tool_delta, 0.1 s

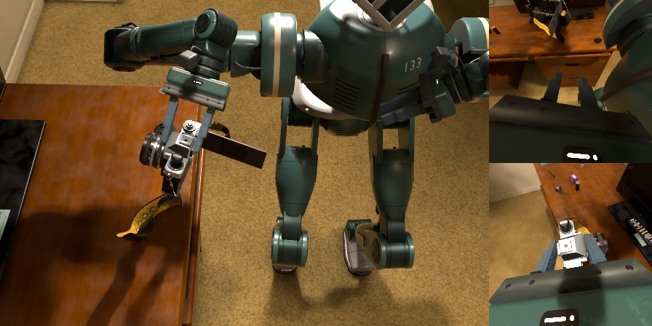R -102 849 726, -29 61 -74, -96 -16 24, 50. L 287 875 823, -85 53 -1, 15 25 96, 33. Camera 1923, 1 78 62, 100 -1 0

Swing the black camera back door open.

R488532489494499509490 L500500500
